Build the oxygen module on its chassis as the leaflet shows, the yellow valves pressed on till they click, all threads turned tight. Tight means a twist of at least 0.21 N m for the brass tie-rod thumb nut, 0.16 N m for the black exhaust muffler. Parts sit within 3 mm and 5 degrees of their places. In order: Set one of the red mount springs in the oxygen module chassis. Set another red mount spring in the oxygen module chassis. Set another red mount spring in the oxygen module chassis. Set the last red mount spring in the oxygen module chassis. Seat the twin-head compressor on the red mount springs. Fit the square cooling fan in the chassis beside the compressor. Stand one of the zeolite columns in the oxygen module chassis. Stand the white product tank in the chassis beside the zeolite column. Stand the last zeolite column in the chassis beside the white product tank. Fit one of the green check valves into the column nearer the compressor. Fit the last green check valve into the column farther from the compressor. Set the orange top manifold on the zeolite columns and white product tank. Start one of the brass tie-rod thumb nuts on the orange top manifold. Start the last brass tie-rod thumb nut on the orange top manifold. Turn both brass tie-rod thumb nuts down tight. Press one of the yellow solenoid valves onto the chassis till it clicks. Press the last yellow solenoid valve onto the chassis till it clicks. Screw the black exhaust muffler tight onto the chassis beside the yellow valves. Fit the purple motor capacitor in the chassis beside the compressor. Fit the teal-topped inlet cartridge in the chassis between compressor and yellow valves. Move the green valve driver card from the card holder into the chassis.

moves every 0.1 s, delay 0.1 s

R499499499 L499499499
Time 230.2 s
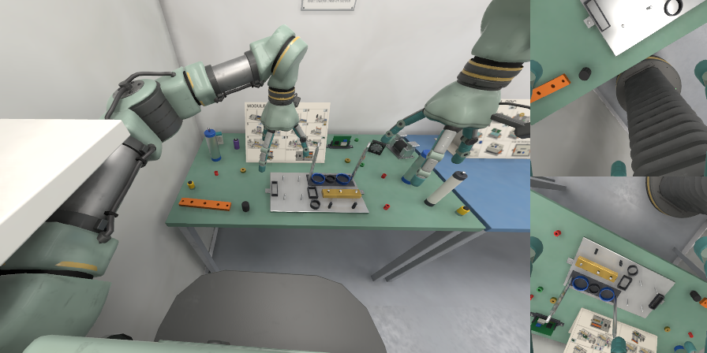C546 R584561330500600500400500505142t500418647i571541647m429541647e619497269 L509579359500600500600500495142t500582647i571459647m429459647e445537332

hold
R502498498
R506497498501501500500
R512496497502502500500
R518495496503503500500
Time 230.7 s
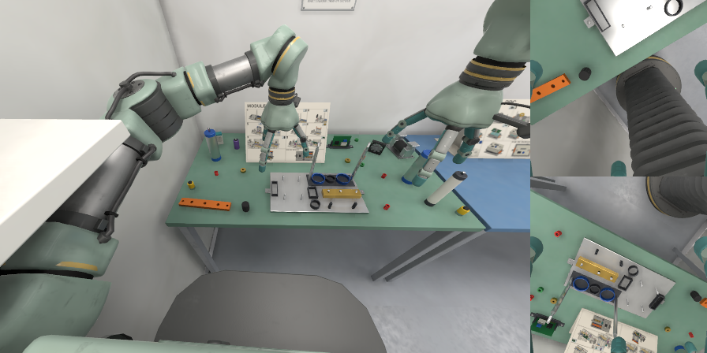C546 R586561330500600500400500506142t500418647i571541647m429541647e620498267 L509580359500600500600500495142t500582647i571459647m429459647e446537332

R525495495503503501500e509503486
R530495494503504501500e510504482
R534495492504505502500e512506479
R538497490504505502500e514510477 L498499498
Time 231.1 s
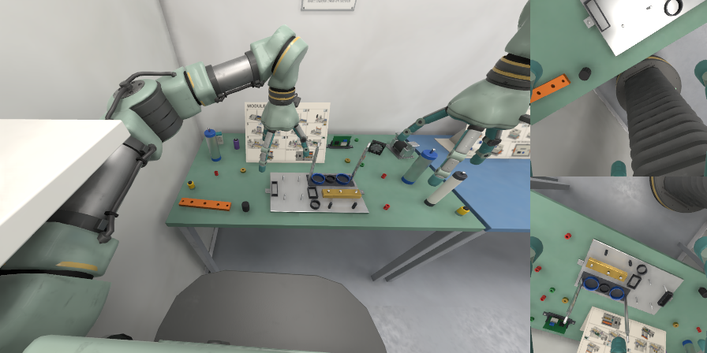C546 R595560329498600504401498511142t500418647i571541647m429541647e624500259 L509580359500600500600500495142t500582647i571459647m429459647e445537332

R541499487504505502500e516513475
R544503485504505503500e517516474
R545506483504505503500e518520472
R545511482504504504500e518523473
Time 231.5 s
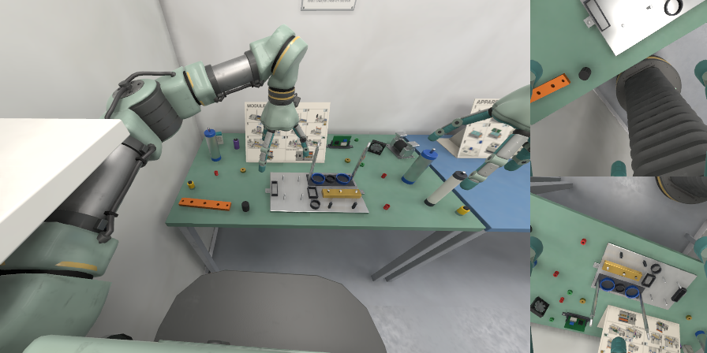C546 R611560325494599510402493517142t500418647i571541647m429541647e631506248 L509579359500600500600500495142t500582647i571459647m429459647e445537332

R544516481504503505500e518528474
R542521481504502506500e517531475
R539527481504502506500e516535478
R535533483503500506500
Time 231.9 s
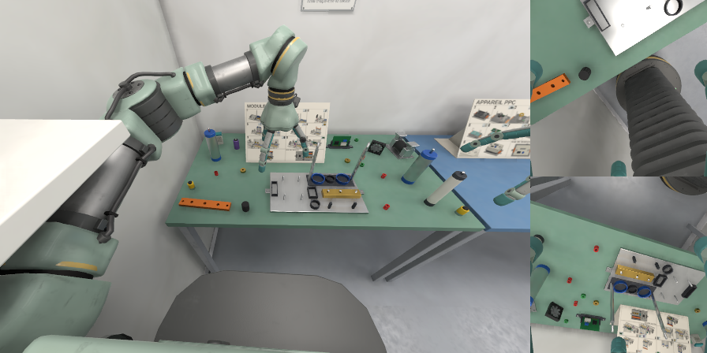C546 R628568319487598516403484520142t500418647i571541647m429541647e638518237 L508580359500600500600500495142t500582647i571459647m429459647e445537332

R530538486503499506500
R524543489502497506500
R518546492502495505500e510542497
R512548496502493505500e508542502
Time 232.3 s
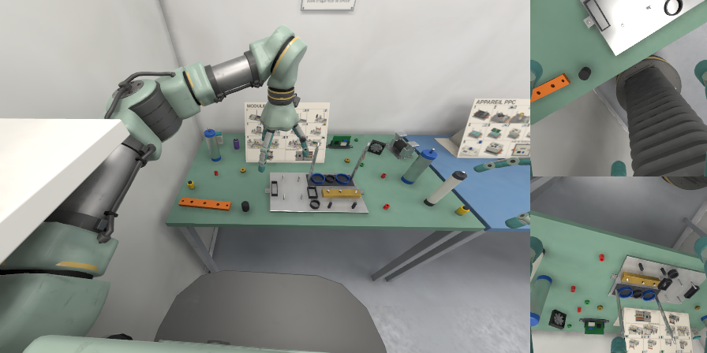C546 R639582315478596520405475517142t500418647i571541647m429541647e642534233 L508579359500600500600500495142t500582647i571459647m429459647e445537332

R505549501502491505500e507545509
R498551505501489504500e506544515
R491549510501487503500
R486547515501485503500e501541526 Le503500499
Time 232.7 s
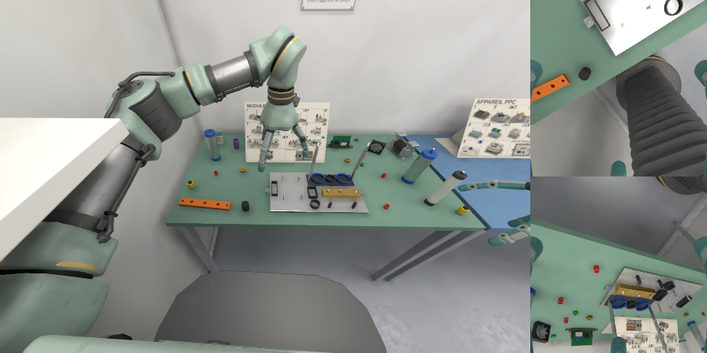C546 R641601316470594519405469505142t500418647i571541647m429541647e644548236 L508579359500600500600500495142t500582647i571459647m429459647e445537332

R481543519502484502500e499538531
R477539524502482500500e496534535
R475535527502480498500e494527540
R475529527502480497500e492521540
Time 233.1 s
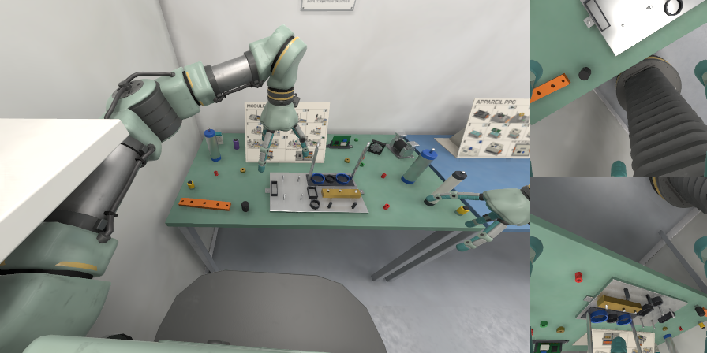C546 R634618324464592513407466484142t500418647i571541647m429541647e643560248 L508580359500600500600500495142t500582647i571459647m429459647e445537332

R475522528502480496500e491513542
R476517528502480495500e489510543
R479512528502480494500e488503541
R481508527502480492500e487499541
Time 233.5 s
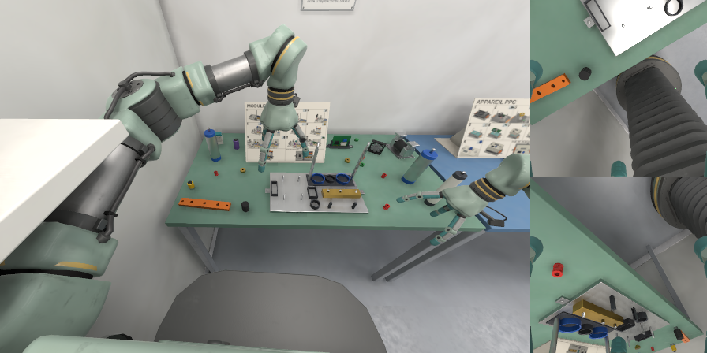C546 R626627334466594506413472459142t500418647i571541647m429541647e640564262 L508580359500600500600500495142t500582647i571459647m429459647e445536332

R484503526502481491500e486495540
R487499525502482491500e486492537
R490495524502483491500e486488533
R492493522502484490500e486488531
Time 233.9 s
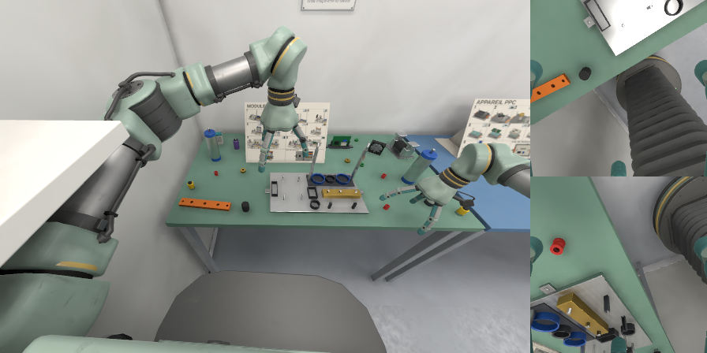C546 R621629344476597501424481438142t500418647i571541647m429541647e635561275 L508580359500600500600500495142t500582647i571459647m429459647e445537332

R495490520502485490500e486487529
R497488518502487490500e487486525
R499488516501489491500e487486523
R500488513501490492500e489487519
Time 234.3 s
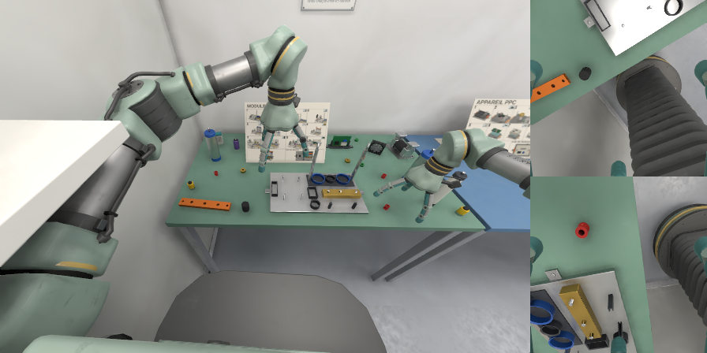C546 R620626352488599499435492424142t500418647i571541647m429541647e631556283 L508580359500600500600500495142t500582647i571459647m429459647e445537332

R500488511501492493500e490488517
R500489509501493494500e490490514
R500490507501495495500
R500493504501496496500
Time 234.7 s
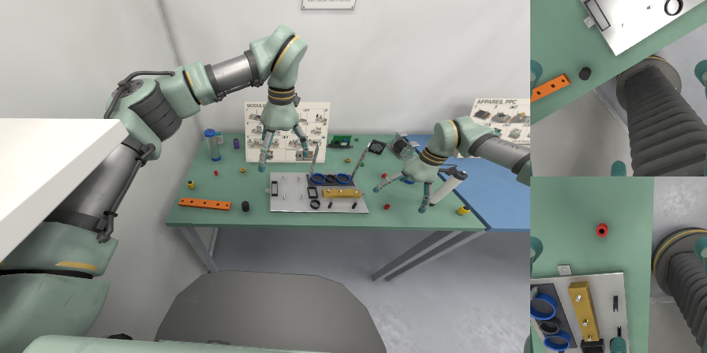C546 R621622357497600499443498418142t500418647i571541647m429541647e629551287 L509580359500600500600500495142t500582647i571459647m429459647e445537332

R500495502
hold
hold
hold
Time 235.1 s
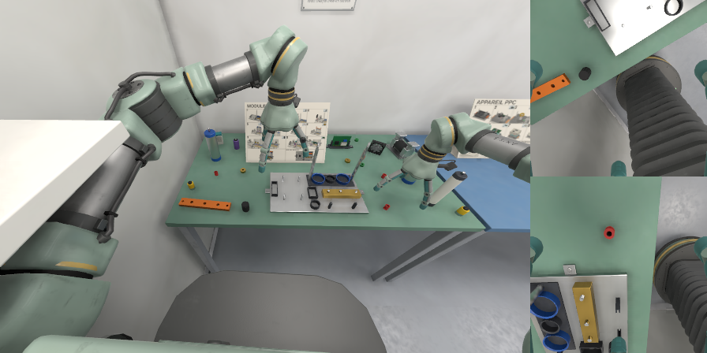C546 R621621358500600500445500416142t500418647i571541647m429541647e628550288 L509580359500600500600500495142t500582647i571459647m429459647e445537332

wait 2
R498498497
R498497497
R498497497
R498497498
hold
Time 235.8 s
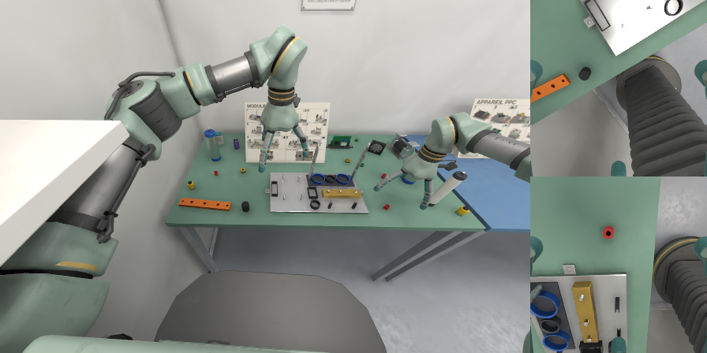C546 R621621357500600500445500416142t500418647i571541647m429541647e629550287 L509580359500600500600500495142t500582647i571459647m429459647e445537332

hold
R499499499500499500500 L499500500
R499501499500498500500 L499502501
R499502499500497499500 L499503501
R499502500500496499500 L499504501
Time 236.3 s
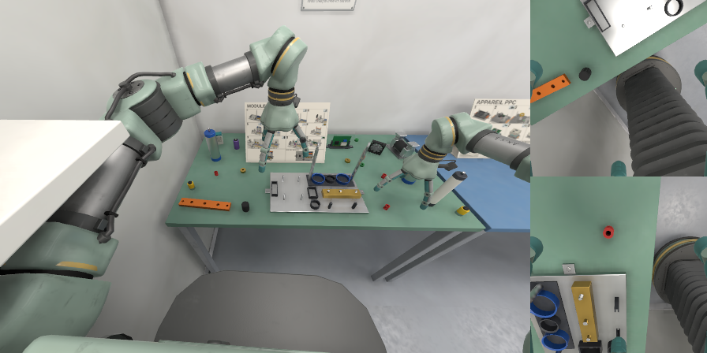C546 R621621358500600500447500415142t500418647i571541647m429541647e628551288 L509580359500600500600500495142t500582647i571459647m429459647e445537332

R499501500500496500500 L499504502
R499502500500497500500 L499505502
R499502499500497500500 L500505503
R499502499500496500500 L500505502t500496500i496502500m504502500
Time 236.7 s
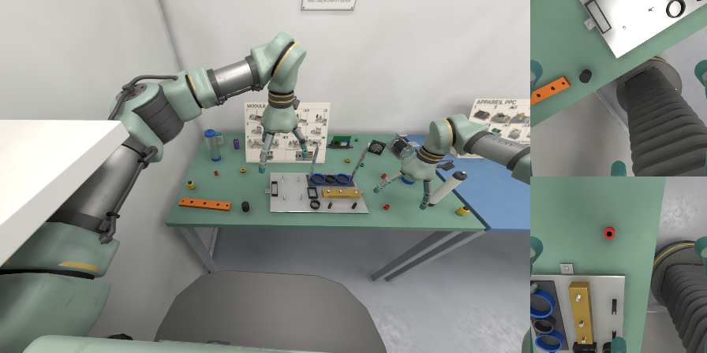C546 R621623358500600500451500413142t500418647i571541647m429541647e628551288 L509582360500600500600500495142t500582647i571459647m429459647e446539332

R499502499500496500500 L500505503t500488500i489506500m511506500
R499502500500496500500 L499506503t500488500i490506500m510506500
R499502500500496500500 L499507504t500490500i491506500m509506500
R499503500500495500500t500504500i497498500m503498500 L499508504t500494500i491506500m509506500
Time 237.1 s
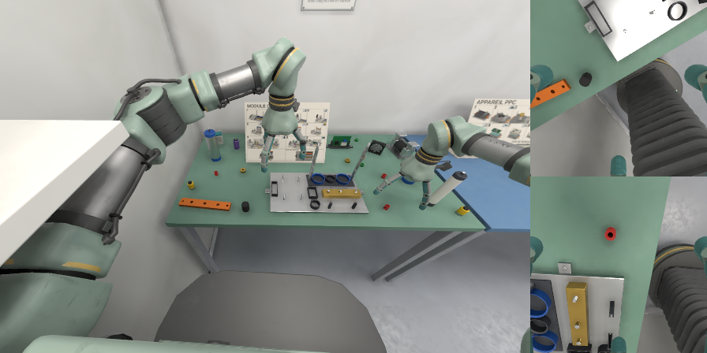C546 R621624358500600500455500411142t500418647i571541647m429541647e628552289 L509585362500600500600500495123t500570647i560465647m440465647e446540332

R499503500500495500500t500512500i490494500m510494500 L500508504t500495500i490505500m510505500
R499504500500495500500t500512500i490494500m510494500 L500508505t500495500i490505500m510505500
R499503500500495500500t500509499i491495499m509495499 L500509505t500494500i490505500m510505500
R499503499500495499500t500506500i491495500m509495500 L499510505t500492500i490506500m510506500
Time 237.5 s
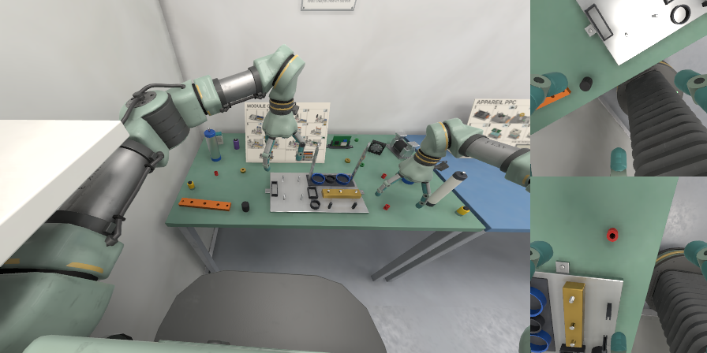C546 R621626359500600499461499408124t500430647i561535647m439535647e627553289 L510589364500600500600500495101t500563647i549472647m451472647e448542332

R499503500500495499500t500505500i490495500m510494500 L499510505t500492500i490506500m510506500
R499504500500495500500t500505500i490494500m510494500 L500509506t500491500i490506500m510506500
R499504500500495500500t500507500i490494500m510494500 L500509506t500492500i490506500m510506500
R499503499501494500500t500508500i490494500m510494500 L500510505t500492500i489506500m511506500
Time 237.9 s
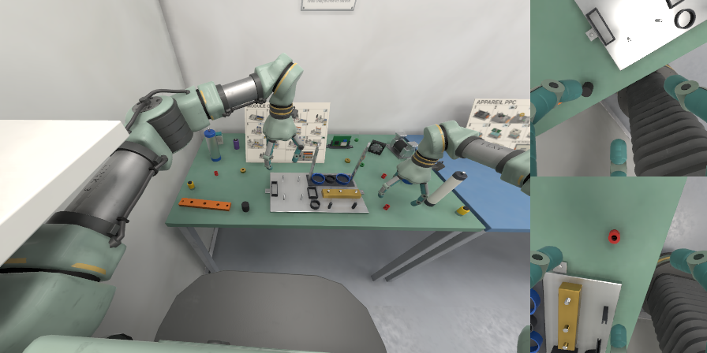C546 R621628359500600499467499405101t500437647i549528647m451528647e627554290 L510593367500600500600500495075t500552647i537479647m463479647e449545333

R500503499501494500500t500508500i490494500m510494500 L500510505t500489500i489506500m511506500
R500503499500495500500t500508500i490494500m510494500 L500510505t500488500i489506500m511506500
R499503500500495500500t500508500i490494500m511494500 L500509506t500488500i495503500m505503500
R499504500500495500500t500509500i489494500m511494500 L500510506t500487500i496503500m504503500
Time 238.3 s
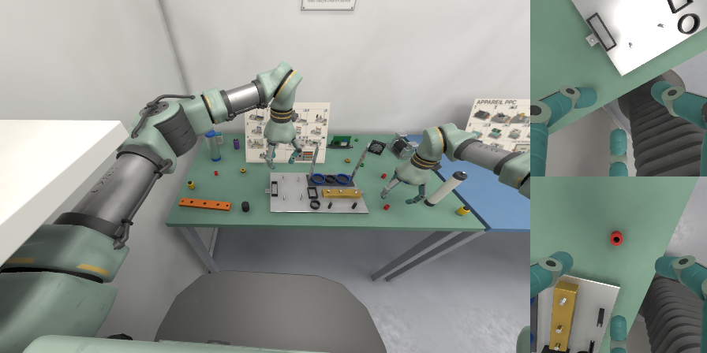C546 R622630360500600500474500403075t500448647i537521647m463521647e626555291 L510597370500600500600500495047t500539647i524486647m476486647e450547333

R499504500500495500500t500511500i489494500m511494500 L499510506t500496499i497502499m503502499
R499503500500495500500t500512500i489494500m510494500 L500510505t500491496i486508494m514508494
R499503500500495499500t500512500i495497500m505497500 L500509505t500496500i499500500m501500500
R499503500500495499500t500512500i496498500m504498500 L500509504i503498501m497498501
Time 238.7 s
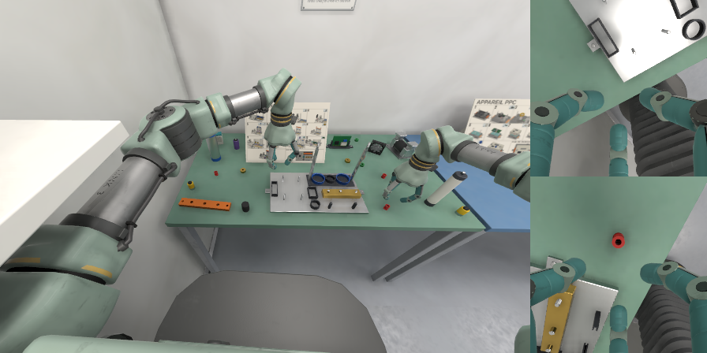C546 R622632360500600499481499402047t500461647i524514647m476514647e626556291 L511601372500600500600500495027t500527645i516491644m484491644e453549333

R499504500500495500500t500507499i498499499m502499499 L499508504t500499501
R499504500500495500500t500509497i486492494m514492494 L499508504t500499500
R499503499500494500500t500503500i499499500m501500500 L500507504t500499500
R499503500500494500500t500503501 L500507504
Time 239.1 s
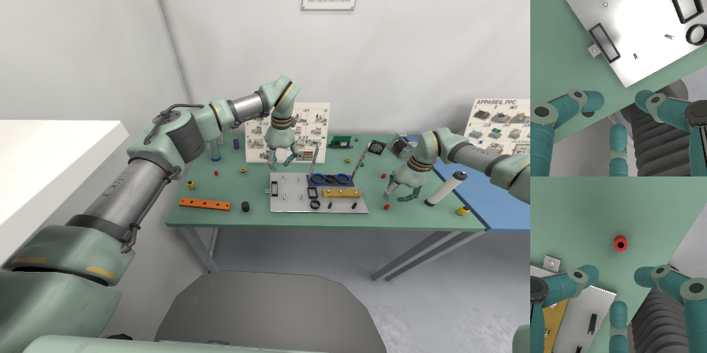C546 R622634361500600499487499401027t500473645i516510644m484509644e625557292 L511605375500600500600500495034t500526646i521487646m479487646e454551333

R499503500501495500500t500503499i498499499m502499499 L500506503
R499503500501496500500t500501501i503502501m497501501 L499506503
R500501499500497500500t500500501
hold
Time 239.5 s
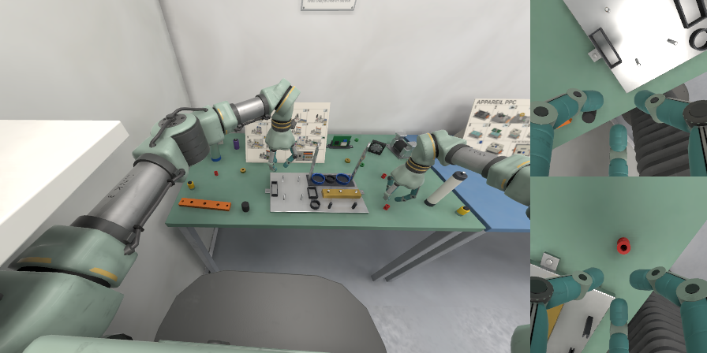C546 R622636361500600500494500400029t500475646i519511646m481511646e625557292 L511608376500600500600500495034t500525646i521487646m479487646e456553332

hold
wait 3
L498498498
L498497497
hold
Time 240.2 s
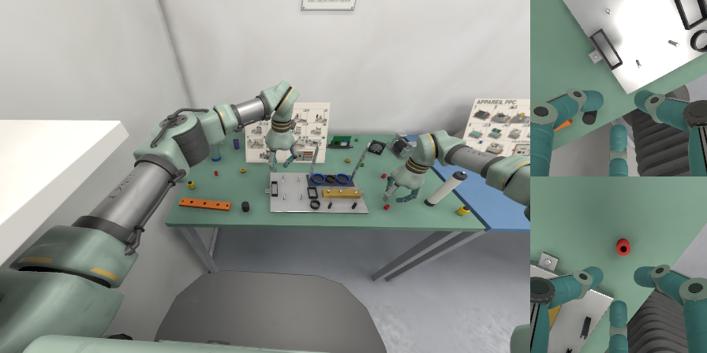C546 R622636361500600499495499400034t500475647i522513647m479512647e624557293 L511608376500600500600500495034t500525646i521487646m479487646e455553332

hold
L498499498
hold
hold
B501499501
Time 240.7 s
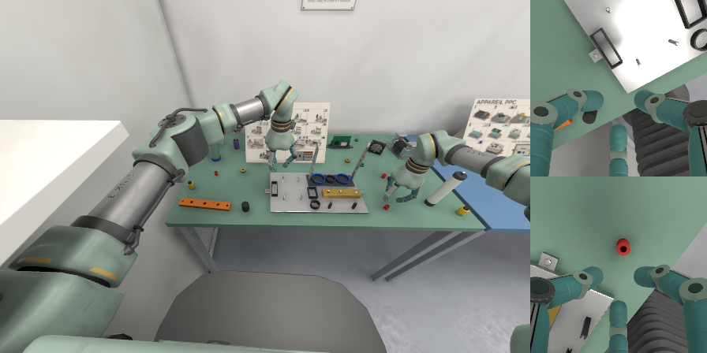C546 R622636361500600499495499400034t500475647i522513647m479512647e624557293 L511607376500600500600500495034t500525646i521487646m479487646e455553332

B505494504
B511485510
B519476517
R502502502500500500500 L503500502500500500500 B526468522
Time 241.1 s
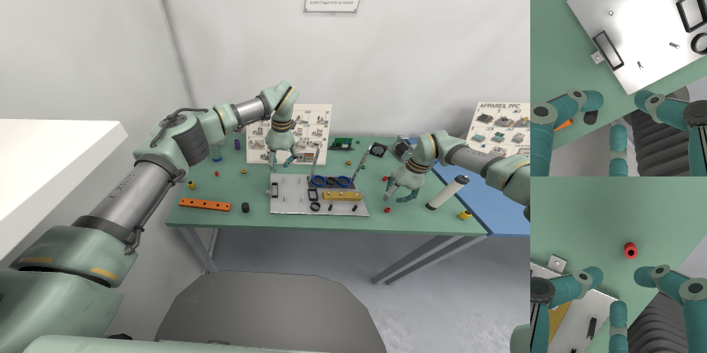C546 R623635362501600500495500400034t500475647i522513647m479512647e626558295 L512607377500600500600500495034t500525646i521487646m479487646e458553334

L504501502 B532461527
B537455531
B540451534
B542450535
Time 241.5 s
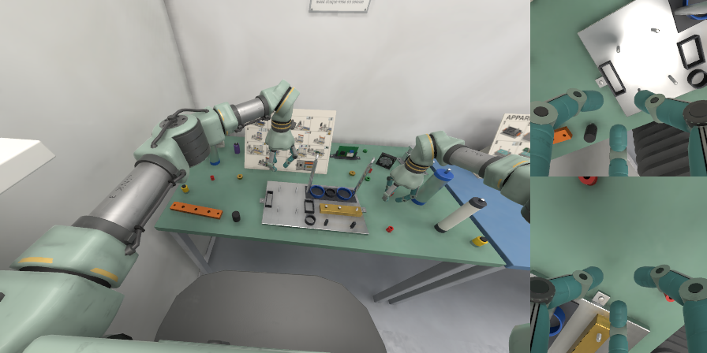C546 R622636362500600500495500400034t500475647i522513647m479512647e624558293 L512608377500600500600500495034t500525646i521487646m479487646e456553333

R498497497 B542450535
B541451534
B538454532
B534459529
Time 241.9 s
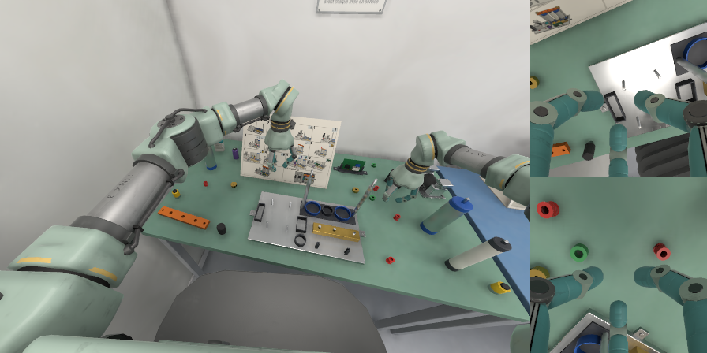C546 R621636361500600499495500400034t500475647i522513647m479512647e624557292 L511608376500600500600500495034t500525646i521487646m479487646e454553332

B528466524
B522473519
B515481513
B507490507
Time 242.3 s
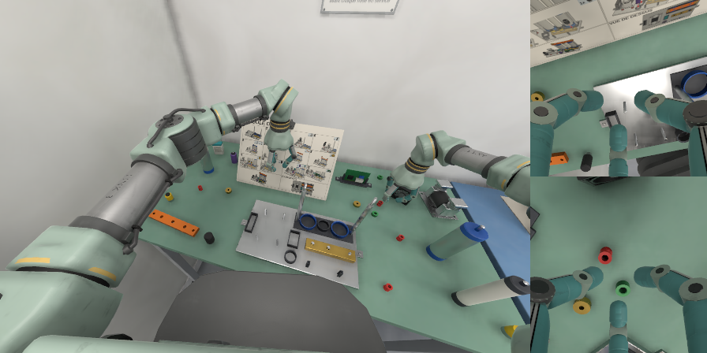C546 R621637360500600499495499400034t500475647i522513647m479512647e623557291 L510608375500600500600500495034t500525646i521487646m479487646e452553331

L497497496
hold
hold
hold
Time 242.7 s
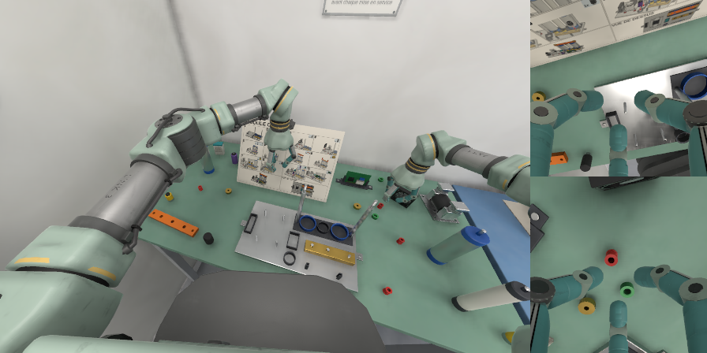C546 R622635361501600500495500400034t500475647i522513647m479512647e625557293 L511607376501600500600499495034t500525646i521487646m479487646e454553333

hold
hold
hold
hold
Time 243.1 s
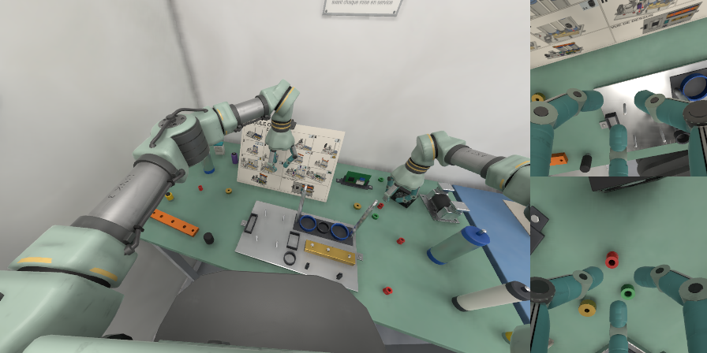C546 R622637361500600499495499400034t500475647i522513647m479512647e624558292 L511608376500600500600500495034t500525646i521487646m479487646e455553332

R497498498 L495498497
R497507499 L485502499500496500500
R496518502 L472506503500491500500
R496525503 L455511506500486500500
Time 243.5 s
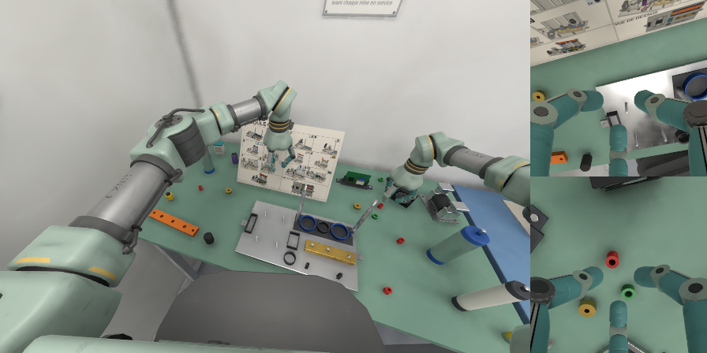C546 R622639362500600499495499400034t500475647i522513647m479512647e624559294 L507608377500600500600500500034t500525646i521487646m479487646e451554333

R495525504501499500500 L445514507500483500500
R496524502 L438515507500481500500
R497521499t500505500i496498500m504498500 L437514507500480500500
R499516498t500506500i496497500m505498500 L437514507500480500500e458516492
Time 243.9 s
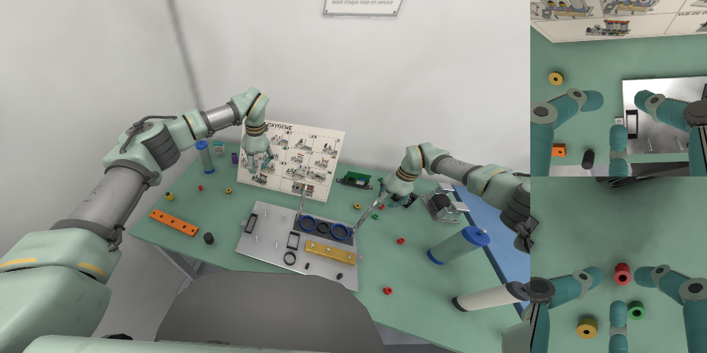C546 R621649363500600500496500400032t500476647i521512647m479512647e621565295 L486614380500600500597500523034t500525646i521487646m479487646e433558332

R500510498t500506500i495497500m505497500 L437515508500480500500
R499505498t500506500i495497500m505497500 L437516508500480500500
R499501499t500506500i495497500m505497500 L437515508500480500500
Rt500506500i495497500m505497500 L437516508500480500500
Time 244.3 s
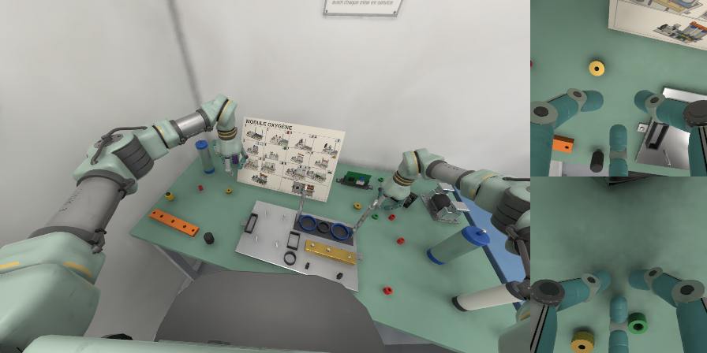C546 R621653363500600500496500400017t500484647i515509647m485508647e620567296 L462620384500600500588500548034t500525646i521487646m479487646e417563328

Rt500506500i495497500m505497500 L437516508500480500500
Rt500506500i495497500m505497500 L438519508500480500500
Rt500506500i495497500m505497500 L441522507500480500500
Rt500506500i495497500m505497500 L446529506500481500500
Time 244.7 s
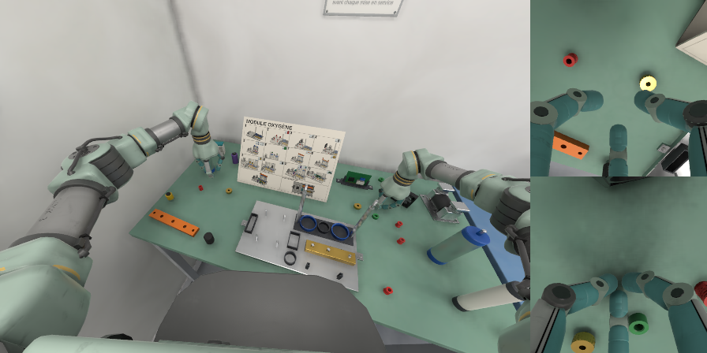C546 R621653363500600500496500400003t500492647i509505647m491505647e621567296 L440628387501600500573500569034t500525646i521487646m479487646e407567324

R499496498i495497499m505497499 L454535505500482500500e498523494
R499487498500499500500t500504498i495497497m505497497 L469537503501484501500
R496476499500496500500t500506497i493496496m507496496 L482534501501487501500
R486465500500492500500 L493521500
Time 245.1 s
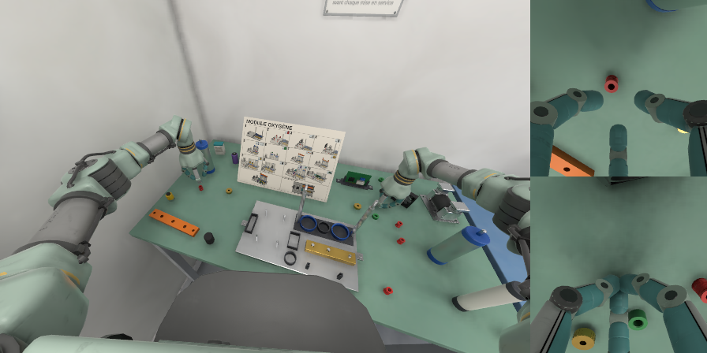C546 R621649363500600500497500400000t500494647i507504647m493504647e622565295 L426642389500600500556500583034t500525646i521487646m479487646e406575321

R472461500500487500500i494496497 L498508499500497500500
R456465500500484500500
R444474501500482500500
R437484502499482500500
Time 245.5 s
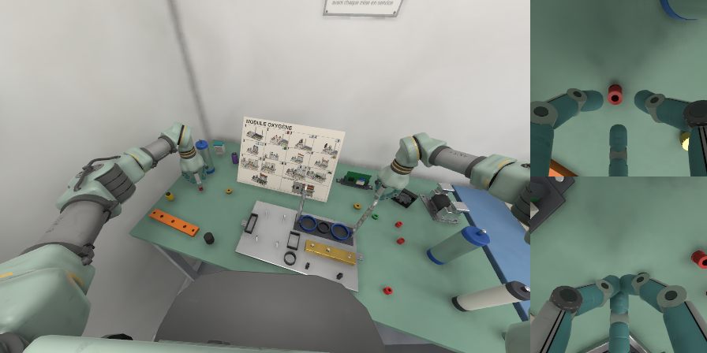C546 R607637364500600501516501401000t500494647i507505647m493505647e622557296 L426644389500600500554500584034t500525646i521487646m479487646e407576321

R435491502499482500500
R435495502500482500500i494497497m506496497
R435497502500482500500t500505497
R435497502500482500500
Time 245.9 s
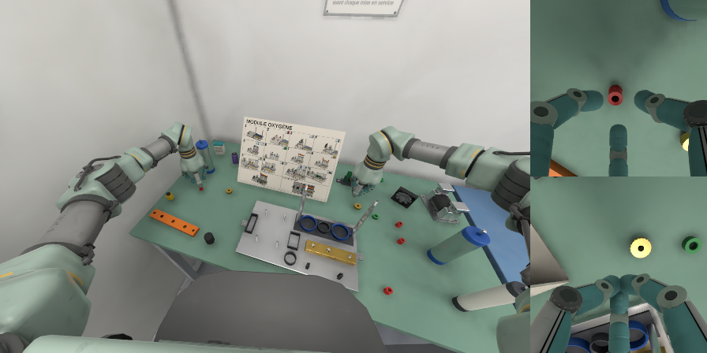C546 R583635365501600500539500408000t500494647i507505647m493505647e614556304 L426644389500600500554500584034t500525646i521487646m479487646e407576321

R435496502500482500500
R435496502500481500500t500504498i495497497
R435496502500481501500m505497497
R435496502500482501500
